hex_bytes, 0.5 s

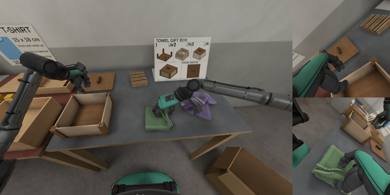R 93 448 284, 0 100 -1, -100 0 -3, 43, tips 15 18 124, 24 76 125, 7 76 125, -10 40 66, -22 39 60. L -318 348 381, 0 100 0, 9 0 -100, 32, tips 15 -23 124, 23 -71 125, 6 -71 125, -10 -40 66, -21 -39 59. Base. Head -3 40. Camera 489, 0 74 67, 100 -1 0

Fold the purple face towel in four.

8067303FC8008008008CC800800800800800800800800800800800800800800800800800800800800800A82800800800800800800800800800800800800800800800800800800800800
